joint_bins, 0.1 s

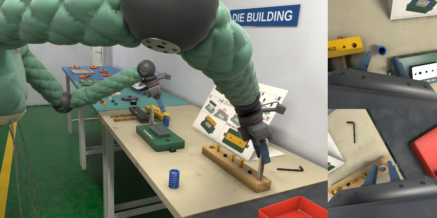R joints 101 67 -122 106 -116 57 70, 786 -504 966, 38 -14 -92, -35 -94 0, 30. L joints 33 29 -35 111 -142 95 20, 778 138 953, 36 -17 -92, -40 -91 0, 58. Torso joints 777. Base. Camera 141 -1060 1315, 46 85 -26, 88 -46 4

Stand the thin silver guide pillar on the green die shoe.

128 128 128 128 128 128 129 0 128 128 128 128 128 128 128 134 128 128 128 128
